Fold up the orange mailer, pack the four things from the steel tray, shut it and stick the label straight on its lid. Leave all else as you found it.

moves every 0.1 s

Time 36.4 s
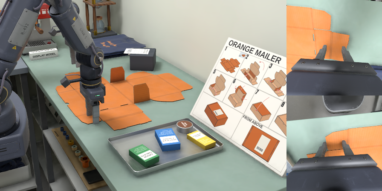C524 R455656544498600504454495589052e433532505 L425639633503600494453507588050e363531627

L470512467
L478521469
L487530473
L494532482
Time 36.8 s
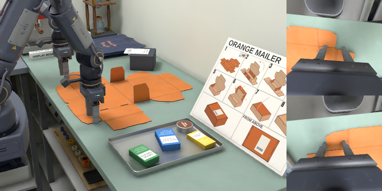C524 R455656544497600504454495589052e433532505 L416648620503600494453507588050e363530625

L497529490
L499516497
hold
hold
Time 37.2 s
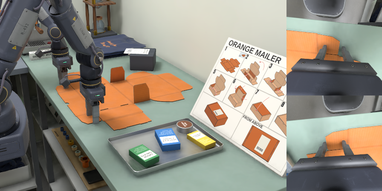C524 R455656544498600504454495589052e433532505 L416656618503600495453506588050e370532625

L503502493
L506502488
L506501488
L503498493
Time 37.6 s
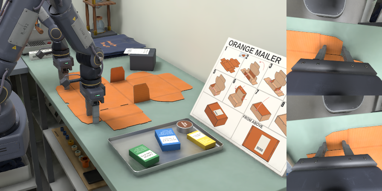C524 R454656544497600504454495589052e433532505 L417656615502600496453505588052e372532624

L502489495
L503479493
L505474489
L508473485
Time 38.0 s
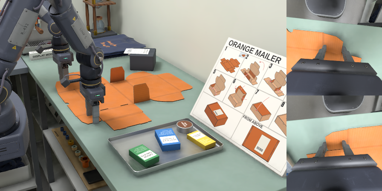C524 R454656544497600504454495589052e433532505 L417649614502600495453505588053e367530622

L511475480
L511481480497501498500
L501494499490501494500
L490509520483500491500
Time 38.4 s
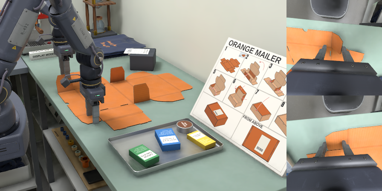C524 R455656544497600505454495588051e433532505 L420641610505599490454511588051e361528622

L487526524479500489500
L490535517479500488500
L497524504487500492500
L502506494495500496500
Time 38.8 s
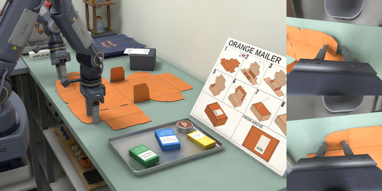C524 R454656544497600504454495589051e433532505 L416653617518592465457540581051e358536637

L506491487498501498500
L506484487497500499500
L506478488497500499500
L507476485
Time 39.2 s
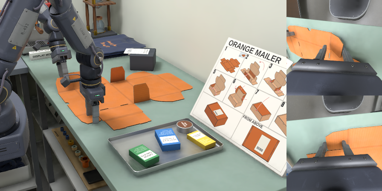C524 R454656545497600505454495589051e433532505 L419647612520590461458544579050e356534635

L509479482
L510484480
L511492477
L512498475
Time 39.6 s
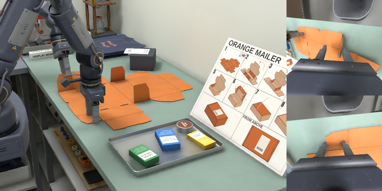C524 R454656545497600505454495589051e433532505 L423640603520590461458544579051e356532631

L511506476
L510511480
L508515483
L506516487
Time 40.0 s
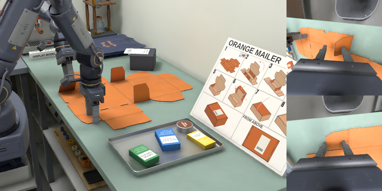C524 R454656545497600505454495589051e433532505 L428644595520590461458544580050e365534630

L504516491
L502515494
L501512496
L500509498
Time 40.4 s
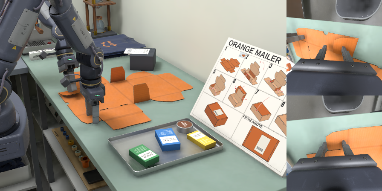C524 R454656545497600505454495588051e433532505 L430650592520590461458544579050e371537631

R497502505
R495502507 L499504500
hold
hold
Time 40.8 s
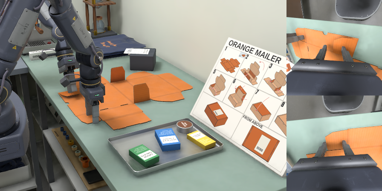C524 R454656545498600504454495589053e433532506 L430651592520590462458543580050e372537631

R496502506
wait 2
R496501506
R496499506
R496491506
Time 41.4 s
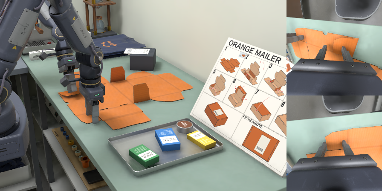C524 R454656545497600504454495589053e433532506 L429651592520590462458543580050e372537631

R495480508
R494474511 L500503497
R492473515
R490476520
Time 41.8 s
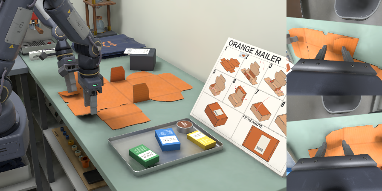C524 R452646548497600504454495589053e428528502 L429651592520591462458542580051e372536631

R489480521503499501500
R498491504509499504500
R509506482517500508500
R513524475522500511500
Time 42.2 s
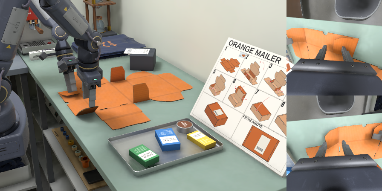C524 R452643548491598515454482587050e427528494 L429651592520590462458543580050e372536631

R509535482522499511500e538525472
R502525496515500507500e529520486
R497507506e510507498
R493491511503500501500 L499503498499500499500
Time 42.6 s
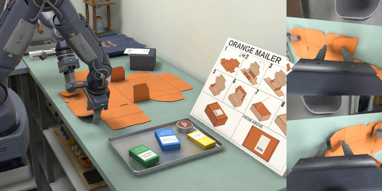C524 R454652545481591536458460581050e438535487 L430651592520590462458543580050e372536631

R493484512503499502500
R493478512
R492476515501500500500
R489479518
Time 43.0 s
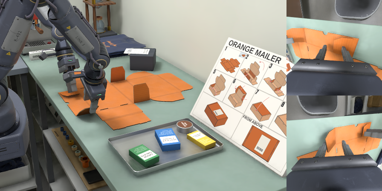C524 R451644551480590538458457580051e433532487 L430651592520590462458543580050e372536631

R487484522
R486491524
R487498525
R488506523
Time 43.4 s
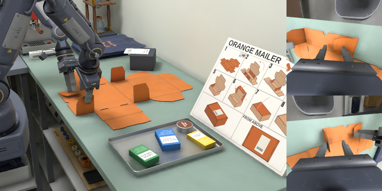C524 R446640561480590538458457580051e431530491 L430651592520590462458543580050e372536631

R489512520
R491515515
R493516512
R494516509
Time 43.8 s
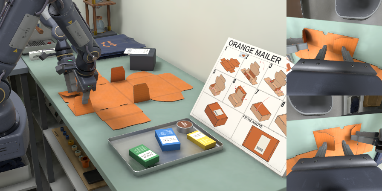C524 R442646568480590538458457580050e436533499 L430651592520590462458543580050e372536631

R495515506
R497509503
hold
hold
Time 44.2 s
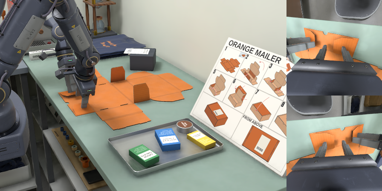C524 R441650570480590538458457580051e439535502 L430651592520590462458543580050e372536631

R503489494 L496490504
R506478488 L493477510
R508475481 L490472516
R509476479 L488473520
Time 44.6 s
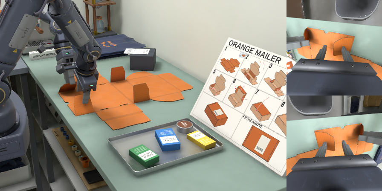C524 R443643565480590539458456580050e434532495 L427643596521590462458544580050e363533630

R508473484 L491471516
R504469491500498500460 L498468507500501500500
R498478491499489497460 L512476498502507499500
R494492489498479493460 L527487493504514497540
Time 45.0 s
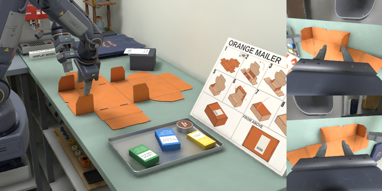C524 R445632560479591537452458577050e426528488 L427631600520590462462543582050e355529627

R493500489497474492500 L531497496506521496540
R492500488497473492500 L527502502507525495540
R492499488497472491460 L525503506508528494540
R492499488497473491500 L525503507508528494540
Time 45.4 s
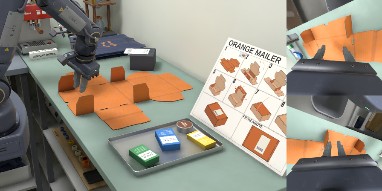C524 R442632555478595524421468553012e425527488 L440631600513593465496536593066e367534630

R492500488497473492500 L526504506508527495540
R492500487497473492500 L525506504508527495530
R493501488497473492500 L523510499507527494500
R493501489497474492500 L520513494507526494500
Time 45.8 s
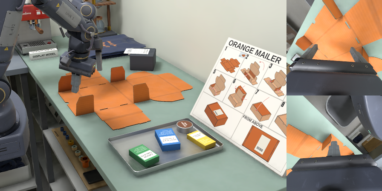C524 R440632550483598512403481518000e423526487 L451634602507596471536524590110e379540631

R494503490498473491500 L516516489508527494500
R494506491498473491500 L512518485508527494500
R495508493497474492500 L509518484508526494500
R496511496497474492500 L509519483508526494500
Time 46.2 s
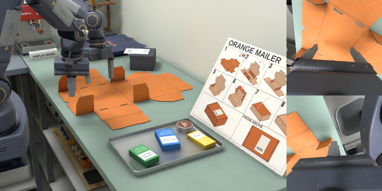C524 R437635546492600504403493478000e422526487 L457642596505598480571510570110e389545629

R496518501498478493500 L508521483507525495500
R496526504498483494500 L508525485506522496500
R497532504499491497500 L506528489504513497500
R497532503500497499500 L502527494
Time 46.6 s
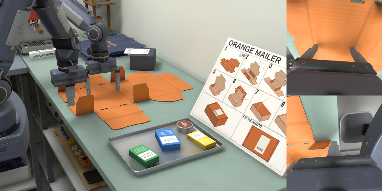C524 R436645547500600500411500454000e428528496 L460653590506599487589500546110e398551625

R497521502 L499517497
L499508499
hold
hold
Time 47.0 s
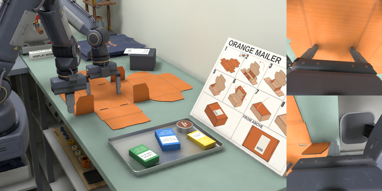C524 R436651548500600500411500454000e431530500 L461655590506599488589500545110e399552624

hold
hold
R501499499
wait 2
R500499500
hold
R500498501
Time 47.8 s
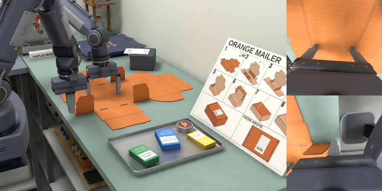C524 R436650548500600500411500454000e431530500 L461655590506599488589500545110e399552624

R503491503
R507484505500501500500
R511481506
R512481506
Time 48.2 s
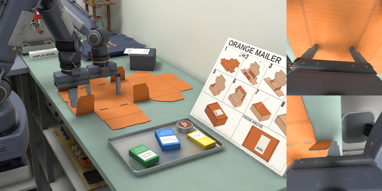C524 R439645549500600500411500455000e430529497 L461655590506599488589500545110e399552624

R515481508
R518483509
R520487510
R521490511
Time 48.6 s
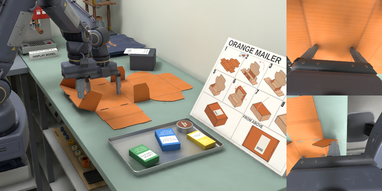C524 R445638553499600499411499455000e430529496 L461655590506599488589500546110e399552624

R523493512
R524496512
R523501512
R523504512
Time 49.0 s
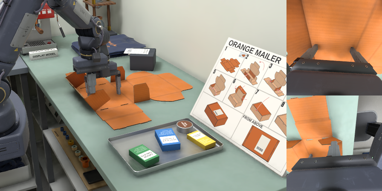C524 R455636558500600499411499455000e433531498 L461655590506599488589500546110e399552624

R523508511
R521511510 L498505499
R512508506 L498490499
L498471499
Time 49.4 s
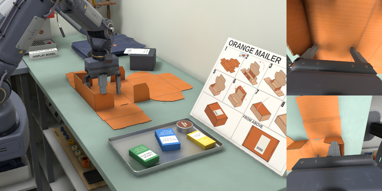C524 R463639562500600500411500455000e438535503 L461654590506599488589500546110e399551624

R499503499 L499456499499500500500
L497455499499500501500
L488464495
L479479490499500501500
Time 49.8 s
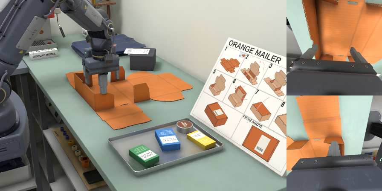C524 R463639562500600500411500455000e438535503 L459637589505599487589501546110e391544624

L480504490
L488528495500500501500e508509504
L495541498
L499541500
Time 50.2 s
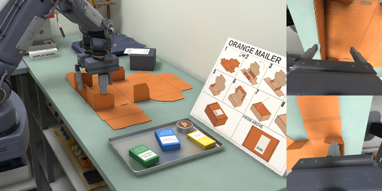C524 R463639562500600500411500455000e438535503 L453645586504599486589503545110e392545625

L504530502
L507518504
L505512503
L501510501
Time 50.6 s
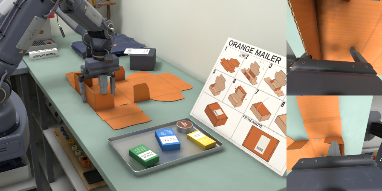C524 R463639562500600500411500455000e438535503 L455655587504599486589502546110e397550625

L499509500
hold
hold
L499507500
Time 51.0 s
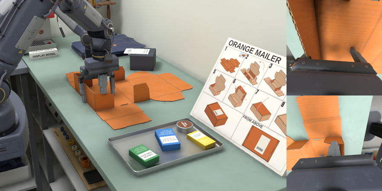C524 R463639562500600500411500455000e439535503 L455655587507599488589500546109e397550624

R501500500500500500540
R509488504500500500540
R520477510500500500540
R532481517500500500540
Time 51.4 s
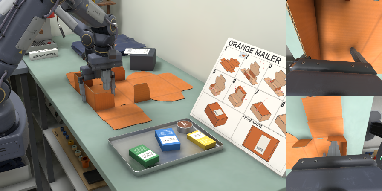C524 R467634564500600500411500455000e439535503 L456655587507599488589499546110e397550624

R540493521500500500540
R545500523500500500540
R544501522500500499540
R544503522500500499540
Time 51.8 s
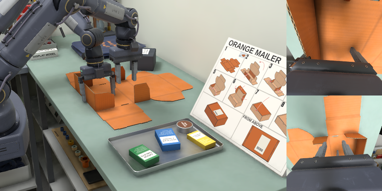C524 R486632574500600500411500455058e447544512 L456655587507599488589499546110e397550624

R540508521500499499528
R527525514
R512539506
R502539501
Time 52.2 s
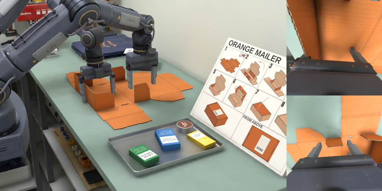C524 R498642580500600500411500454086e455556521 L456655587507599488589499546110e397550624

R498530499
R493509496
R488491493
R487480493
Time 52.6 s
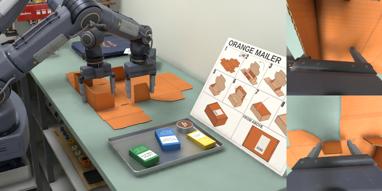C524 R495647578501600500411501454087e455555520 L456655587507599488589499546110e397550624

R485481493
R482483492
R479485490
R477488489499500502500
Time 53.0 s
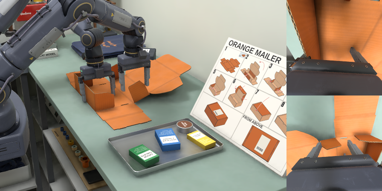C524 R490639576502600501411502454088e450548515 L456655587507599488589499546110e397550624

R476492488
R475495487498500503500
R474498487
R475502488498500503500
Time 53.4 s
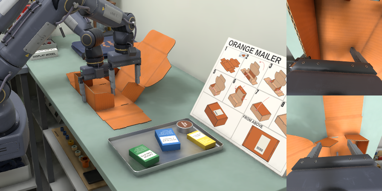C524 R481635571502600501411502455087e445542510 L456655587507599488589499546110e397550624

R475505487498500504500
R475508487
R478511489
R486511493
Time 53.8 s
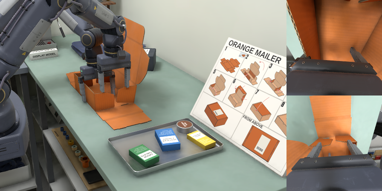C524 R472637566499600500411499455086e442539507 L456655587507599488589499546110e397550624

R493509497
R498507499
hold
hold
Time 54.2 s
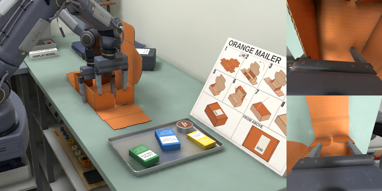C524 R471638566499600500411499455085e442538506 L456655587507599488589499546110e397550624

L494483497
L490459496
L492445497498499502500
L493446503499495502500
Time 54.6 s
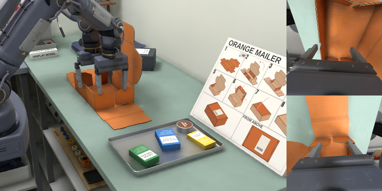C524 R471638566499600500411499455086e442538506 L453638586505599486588502547110e390543624

L490462516500485503500
L485479529500476503460
L482492538500472503460
L482498541500472503460
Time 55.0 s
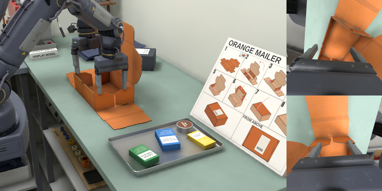C524 R470638566499600500411499455086e442538506 L447630599505599488567505574105e378536626

L482500540500472503500
L481500541500471503460
L481500540500472503460
L481500540500472503460
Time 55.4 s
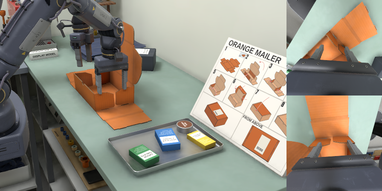C524 R470638566499600499411499455086e442538506 L439630617506599490530508595070e369533628

L481499540500472503460
L481499541500472503460
L482501540501472503460
L484504540501472503460
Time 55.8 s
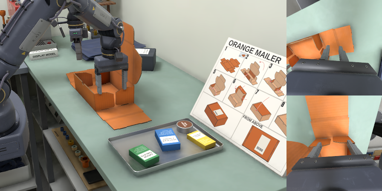C524 R470638566499600499411499455086e442538506 L431630635505600492487508599030e362532628

L487508540500472503470
L489513541500473503500
L491519543500482502500
L492527542500491501500
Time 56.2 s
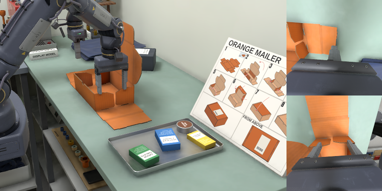C524 R470638566499600499411499455086e442538506 L427637653504600493456508589000e363534632

L495540528
L498548512
L499533502
L499511499501500500500
